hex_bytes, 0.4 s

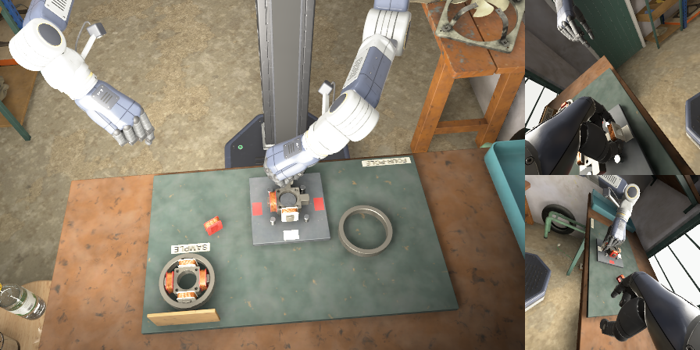R -288 686 525, 0 100 0, 90 0 -44, 27, tips 15 18 124, 14 76 125, 6 44 74, -10 40 66, -22 40 59. L 14 780 477, 0 100 1, 100 0 6, 16, tips 15 -26 124, 15 -69 125, 6 -45 63, -10 -43 56, -22 -42 51. Camera 1644, -4 85 52, 100 4 0

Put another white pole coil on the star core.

800800800800800800B858008008008008008008008008008008008008008008007B680880881B7E7803FE2800800800800800800800800800800800800800800800
